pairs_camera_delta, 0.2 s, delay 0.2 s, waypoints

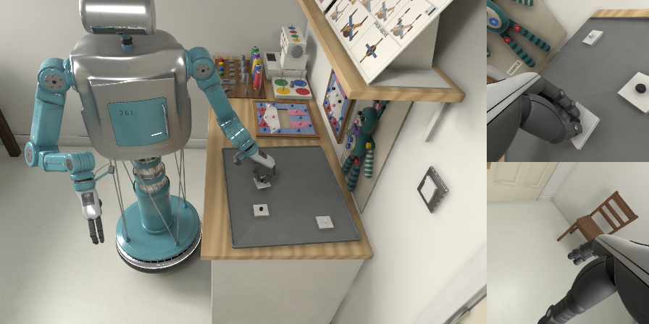R -477 211 1127, -6 74 67, 30 65 -69, 96, tips 15 -12 123, 21 106 124, 4 106 125. L 75 65 1311, -6 74 67, -100 -4 -5, 7, tips 15 -33 124, 24 -56 126, 7 -56 125. Base. Camera 986, 6 -74 -67

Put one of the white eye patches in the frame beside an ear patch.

R: position x=+0 y=+0 z=+0 | L: position x=+42 y=-69 z=+73 rotation rx=+0.2 ry=-0.8 rz=-0.7 grip=-7 thumb thumb_x=+0 thumb_y=-5 thumb_z=-2 index index_x=-1 index_y=+3 index_z=-1 middle middle_x=-1 middle_y=+2 middle_z=-1 | base forward=+0 left=+0 turn_left=+0.0
